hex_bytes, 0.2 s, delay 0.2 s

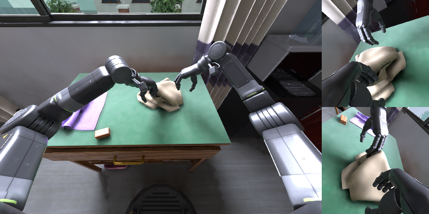R 130 381 456, 0 100 0, -97 0 25, 50, tips 15 14 124, 21 80 125, 4 79 125, -12 80 122, -27 82 109. L -58 390 395, 0 100 0, -70 0 -71, 42, tips 15 -19 124, 21 -75 125, 4 -75 125, -13 -76 122, -27 -78 109. Base. Head 0 39. Camera 630, 0 76 65, 100 0 0

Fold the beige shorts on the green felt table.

8138168F68008008007A980080080080080080080080080080080080080080080080B84A8D3874819801A8F8018027FF8008087F38008057F380080A80080080C800800800800800800
